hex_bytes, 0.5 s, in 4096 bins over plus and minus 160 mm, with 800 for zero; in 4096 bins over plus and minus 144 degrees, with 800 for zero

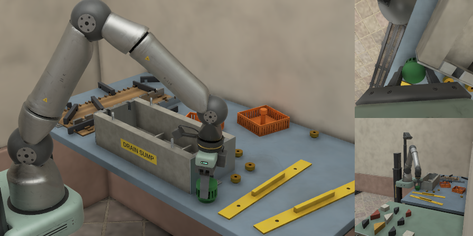R 65 747 1179, -5 100 2, 27 0 96, 54. Base. Camera 777, -1 42 91, 100 2 0

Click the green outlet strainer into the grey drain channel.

823800623800800800995800800800
